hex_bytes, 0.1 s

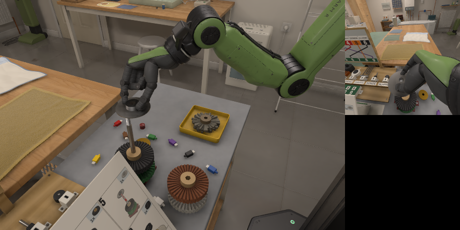R -95 309 432, -34 80 -50, -82 1 57, 16, tips 15 23 124, 15 65 126, 6 44 66, -10 41 59. Camera 594, -1 63 78, 100 1 0

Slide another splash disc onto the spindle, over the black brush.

7DB84584B7DF813818FCD8008198008007F27FF80080D7F38008007F3
